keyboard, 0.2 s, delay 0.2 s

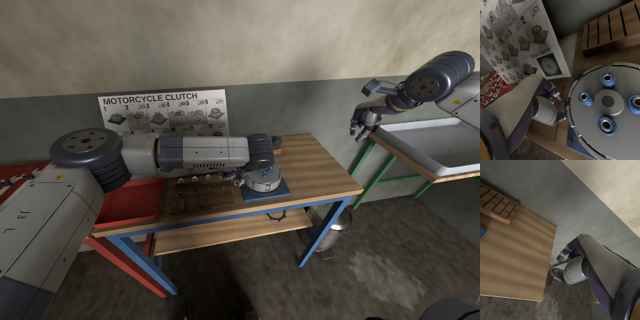R 368 285 453, 0 100 0, 3 0 100, 10, tips 15 29 124, 15 64 125, 6 44 74, -10 40 66, -21 39 60. L -16 440 399, 0 100 0, 69 0 -73, 11, tips 15 -28 124, 16 -65 125, 6 -44 74, -10 -41 66, -21 -39 59. Base. Camera 1308, 0 65 76, 100 0 0

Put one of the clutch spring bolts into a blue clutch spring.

R> x1 L> x7 thumb 0 -1 0 index 0 2 0
